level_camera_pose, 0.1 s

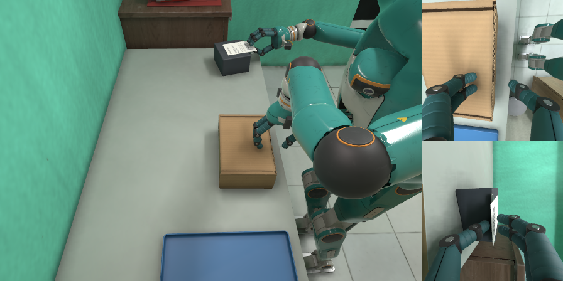R 159 625 1026, -95 14 -27, -13 -99 -5, 12, tips 0 -14 143, 12 15 145, -12 16 145. L 170 617 528, -12 99 2, 99 12 -3, 55, tips 0 37 146, 12 -36 146, -12 -35 146. Base. Camera 1500, 0 76 65, 100 0 0
R540656506405514473487401495012t500500500i500500500m500500500 L543654382488599502599512497055t500500500i500500500m500500500 B500500500

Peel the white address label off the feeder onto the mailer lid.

R539656506405514473487401496023t500493502i500504501m500503501 L543654382488599502599512497054
